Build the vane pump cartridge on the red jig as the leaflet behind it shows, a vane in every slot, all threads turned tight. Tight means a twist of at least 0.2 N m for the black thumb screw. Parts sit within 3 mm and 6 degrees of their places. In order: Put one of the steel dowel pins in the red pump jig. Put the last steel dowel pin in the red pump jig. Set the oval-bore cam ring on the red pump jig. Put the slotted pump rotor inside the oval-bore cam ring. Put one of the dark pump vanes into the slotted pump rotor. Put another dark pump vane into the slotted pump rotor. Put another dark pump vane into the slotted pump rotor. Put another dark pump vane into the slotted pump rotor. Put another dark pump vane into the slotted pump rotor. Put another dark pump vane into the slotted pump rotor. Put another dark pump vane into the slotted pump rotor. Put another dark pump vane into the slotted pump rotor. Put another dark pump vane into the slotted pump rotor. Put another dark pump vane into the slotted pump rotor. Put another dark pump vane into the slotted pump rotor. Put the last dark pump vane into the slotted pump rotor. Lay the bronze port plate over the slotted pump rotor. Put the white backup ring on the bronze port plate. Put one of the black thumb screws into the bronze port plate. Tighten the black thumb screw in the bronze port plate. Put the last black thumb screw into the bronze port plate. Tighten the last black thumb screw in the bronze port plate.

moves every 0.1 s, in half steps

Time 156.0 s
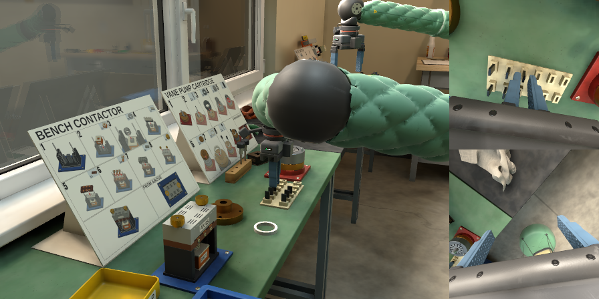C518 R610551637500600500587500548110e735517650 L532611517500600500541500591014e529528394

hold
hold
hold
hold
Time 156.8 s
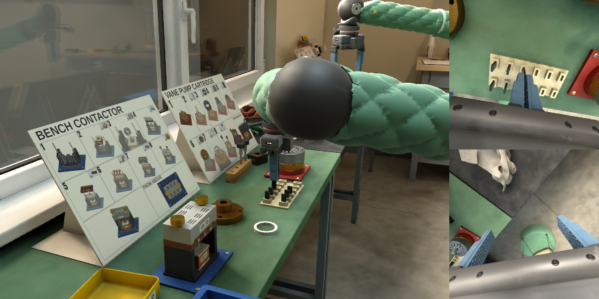C518 R610551637500600500587500548110e735517650 L532605518500600500543500590003e530527393

L517422538501538502500
L527426562501558502500
L533446577498574501500e488470589
L537462588498586501500e488474604
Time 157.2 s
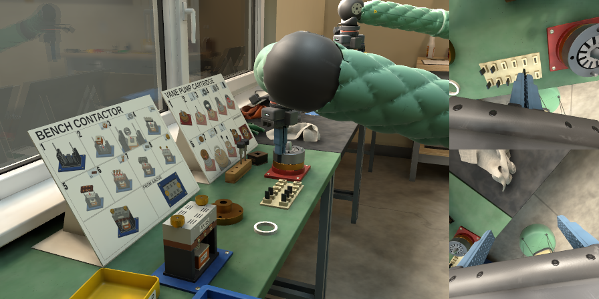C518 R610551637500600500588500548110e735517650 L538591532500600500580501560003e529519405

L538474590500588500500e488486606
L537484588502588499500e489496603
L536494580502582499500e491504596
L531504567500568500500e493508585
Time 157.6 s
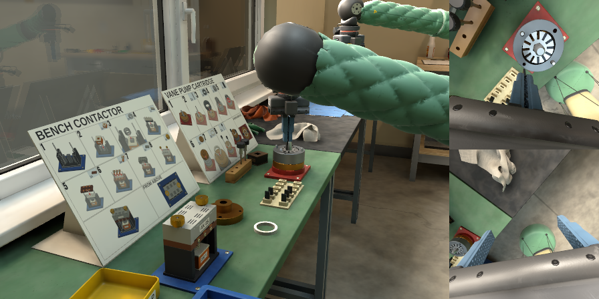C518 R610551638500600499587500548110e735517650 L546589551500600500600500500003e527517425

L520512544500544500500
L511514522502524499500
L505506507503510501500
hold
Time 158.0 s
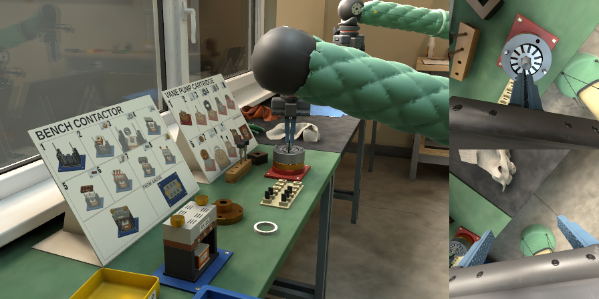C518 R610551638500600499587500548110e735517650 L548592556500600500599500484003e527518432

hold
hold
hold
hold
L498498494
